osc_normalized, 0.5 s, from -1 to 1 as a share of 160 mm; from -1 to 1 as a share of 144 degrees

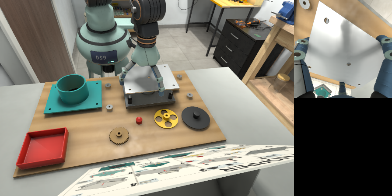R 439 176 75, 1 0 -100, -5 100 0, 142, tips 0 -83 142, 80 43 139, -80 43 139. Base. Camera 915 94 470, -69 14 -71, 15 99 5

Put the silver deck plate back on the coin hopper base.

[-0.011, -0.007, -0.013, 0.000, 0.000, 0.000, -1.00, 0.000, 0.000, 0.000, 0.000, 0.000, 0.000, 0.000, 0.000, 0.000, 0.000, 0.000, 0.000]
